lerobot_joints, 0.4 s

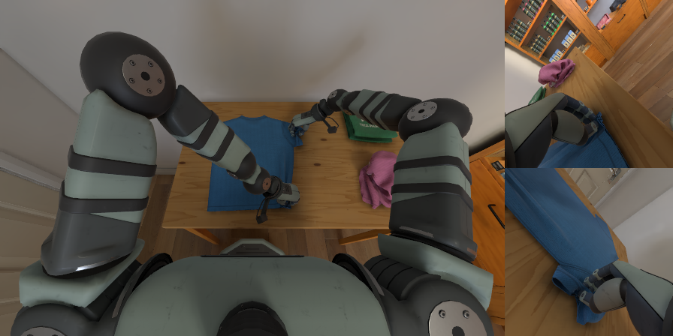R joints 107 25 28 62 -5 -50 -91, 598 -188 12, 1 1 -100, 17 99 1, 0, tips 14 36 102, 17 48 104, 3 48 104, -11 46 102. L joints 128 -10 42 123 -3 15 -54, 298 -113 13, 0 -2 -100, -11 99 -2, 0, tips 14 -38 101, 17 -51 105, 3 -50 104, -11 -48 103. Torso joints 647. Base. Head 0 60. Camera 120 -2 563, 50 0 -87, 0 -100 0
{"right_j1.pos": 107.4, "right_j2.pos": 25.2, "right_j3.pos": 27.8, "right_j4.pos": 62.5, "right_j5.pos": -5.1, "right_j6.pos": -49.6, "right_j7.pos": -91.1, "right_grip.pos": 0, "right_thumb_x.pos": 13.6, "right_thumb_y.pos": 35.8, "right_thumb_z.pos": 101.9, "right_index_x.pos": 17.5, "right_index_y.pos": 47.6, "right_index_z.pos": 104.2, "right_middle_x.pos": 3.4, "right_middle_y.pos": 48.3, "right_middle_z.pos": 103.7, "right_ring_x.pos": -10.7, "right_ring_y.pos": 46.2, "right_ring_z.pos": 102.4, "left_j1.pos": 128.4, "left_j2.pos": -10.1, "left_j3.pos": 42.4, "left_j4.pos": 123.2, "left_j5.pos": -3.4, "left_j6.pos": 14.5, "left_j7.pos": -54.3, "left_grip.pos": 0, "left_thumb_x.pos": 13.7, "left_thumb_y.pos": -38.1, "left_thumb_z.pos": 100.5, "left_index_x.pos": 16.9, "left_index_y.pos": -50.7, "left_index_z.pos": 104.7, "left_middle_x.pos": 3.2, "left_middle_y.pos": -50.2, "left_middle_z.pos": 104.0, "left_ring_x.pos": -11.0, "left_ring_y.pos": -48.3, "left_ring_z.pos": 102.6, "t1.pos": 646.8, "forward.pos": 0.0, "left.pos": 0.0, "turn_left.pos": 0.0, "pan.pos": 0.0, "tilt.pos": 60.1}

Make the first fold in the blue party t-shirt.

{"right_j1.pos": 107.0, "right_j2.pos": 24.7, "right_j3.pos": 28.1, "right_j4.pos": 61.9, "right_j5.pos": -5.1, "right_j6.pos": -49.6, "right_j7.pos": -90.8, "right_grip.pos": 0, "right_thumb_x.pos": 18.0, "right_thumb_y.pos": 64.0, "right_thumb_z.pos": 84.8, "right_index_x.pos": 16.5, "right_index_y.pos": 27.8, "right_index_z.pos": 95.3, "right_middle_x.pos": 4.3, "right_middle_y.pos": 38.7, "right_middle_z.pos": 99.7, "right_ring_x.pos": -10.7, "right_ring_y.pos": 43.3, "right_ring_z.pos": 102.5, "left_j1.pos": 128.2, "left_j2.pos": -9.7, "left_j3.pos": 41.9, "left_j4.pos": 123.6, "left_j5.pos": -3.6, "left_j6.pos": 14.7, "left_j7.pos": -54.8, "left_grip.pos": 0, "left_thumb_x.pos": 17.2, "left_thumb_y.pos": -63.3, "left_thumb_z.pos": 85.7, "left_index_x.pos": 16.5, "left_index_y.pos": -30.4, "left_index_z.pos": 95.6, "left_middle_x.pos": 4.2, "left_middle_y.pos": -40.2, "left_middle_z.pos": 100.0, "left_ring_x.pos": -11.0, "left_ring_y.pos": -45.1, "left_ring_z.pos": 101.7, "t1.pos": 646.6, "forward.pos": -0.2, "left.pos": -0.2, "turn_left.pos": 0.0, "pan.pos": 0.0, "tilt.pos": 60.1}
